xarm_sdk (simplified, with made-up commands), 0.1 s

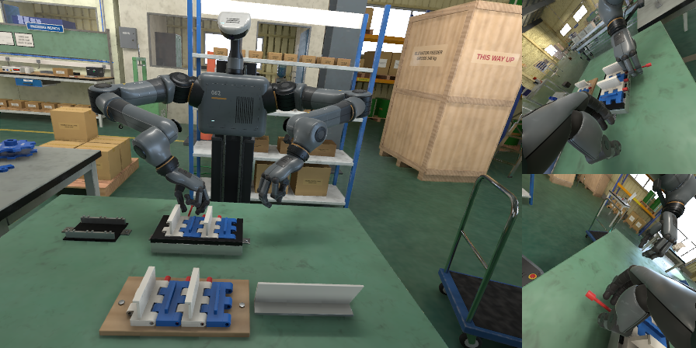R 537 -89 43, 1 0 -100, -5 100 0, 24, tips 17 26 123, 25 67 125, 6 67 125, -13 40 66. L 565 149 100, 0 0 -100, -58 81 1, 29, tips 17 -24 123, 26 -70 125, 6 -69 125, -13 -40 66. Base. Camera 1299 60 458, -93 6 -36, 4 100 8
right.set_servo_cartesian([536.5, -89.0, 42.5, -179.9, 0.4, -177.3])
right.set_gripper_position(217)
right.move_thumb(16.9, 26.4, 123.4)
right.move_index(25.4, 67.4, 124.8)
right.move_middle(5.6, 67.2, 124.6)
right.move_ring(-13.1, 40.1, 66.1)
left.set_servo_cartesian([565.2, 148.9, 100.0, 179.7, 0.0, -144.4])
left.set_gripper_position(260)
left.move_thumb(17.1, -23.6, 123.4)
left.move_index(25.6, -69.6, 124.8)
left.move_middle(5.6, -69.3, 124.6)
left.move_ring(-13.1, -40.1, 66.5)
base.move(0.0, 0.0, 0.0)

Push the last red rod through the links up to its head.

right.set_servo_cartesian([534.4, -90.3, 42.4, -179.9, 0.7, -177.3])
right.move_thumb(16.9, 25.9, 123.4)
right.move_index(25.3, 67.5, 124.8)
right.move_middle(5.6, 67.3, 124.6)
right.move_ring(-13.2, 40.3, 66.4)
left.set_gripper_position(261)
left.move_thumb(17.1, -23.4, 124.1)
left.move_index(26.1, -70.4, 124.7)
left.move_middle(5.6, -69.4, 124.7)
left.move_ring(-13.2, -40.1, 65.9)
base.move(0.2, 0.0, 0.0)
